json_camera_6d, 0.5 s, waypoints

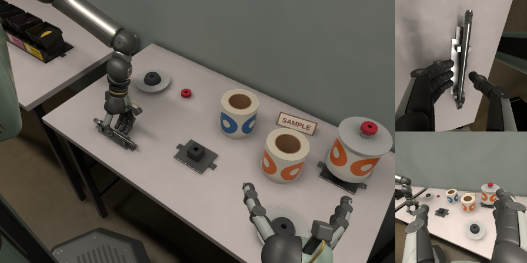R 156 115 527, 22 -57 79, 97 23 -11, 126, tips 0 -75 145, 23 74 147, 0 74 147, -23 74 147. L -280 -4 1134, -17 81 56, -57 38 -73, 29, tips 0 24 145, 23 -22 146, 0 -22 146, -23 -22 146. Base. Camera 1682, 0 -66 -75
{"right": {"position": [0.156, 0.115, 0.527], "rotation": [0.118, -0.790, -0.601, 0.968, 0.225, -0.106], "gripper": 0.126, "thumb": [0.000, -0.075, 0.145], "index": [0.023, 0.074, 0.147], "middle": [0.000, 0.074, 0.147], "ring": [-0.023, 0.074, 0.147]}, "left": {"position": [-0.280, -0.004, 1.134], "rotation": [0.806, 0.443, -0.392, -0.566, 0.382, -0.731], "gripper": 0.029, "thumb": [0.000, 0.024, 0.145], "index": [0.023, -0.022, 0.146], "middle": [0.000, -0.022, 0.146], "ring": [-0.023, -0.022, 0.146]}, "base": [0.000, 0.000, 0.000]}

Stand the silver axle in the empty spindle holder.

{"right": {"position": [0.156, 0.115, 0.527], "rotation": [0.117, -0.791, -0.600, 0.969, 0.224, -0.107], "gripper": 0.126, "thumb": [0.000, -0.075, 0.145], "index": [0.023, 0.074, 0.147], "middle": [0.000, 0.074, 0.147], "ring": [-0.023, 0.074, 0.147]}, "left": {"position": [-0.281, 0.000, 1.137], "rotation": [0.807, 0.442, -0.393, -0.565, 0.383, -0.730], "gripper": 0.023, "thumb": [0.000, 0.020, 0.145], "index": [0.023, -0.018, 0.146], "middle": [0.000, -0.018, 0.146], "ring": [-0.023, -0.018, 0.146]}, "base": [0.000, 0.000, 0.000]}
